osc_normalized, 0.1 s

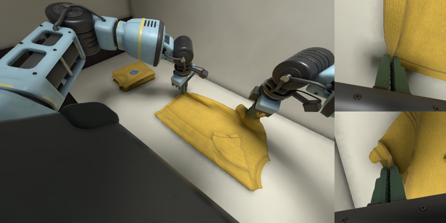R 613 -55 76, 24 -1 -97, -97 -11 -23, 3. L 590 238 38, 22 -2 -97, -97 7 -22, 4. Base. Head 38 53. Camera 203 45 421, 48 37 -80, 61 -79 0

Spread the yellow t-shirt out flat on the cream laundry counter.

[-0.059, 0.003, 0.020, 0.014, -0.040, -0.066, 0.96, -0.020, 0.003, 0.006, -0.009, -0.049, 0.002, 0.97, 0.000, 0.000, 0.000, 0.000, 0.000]
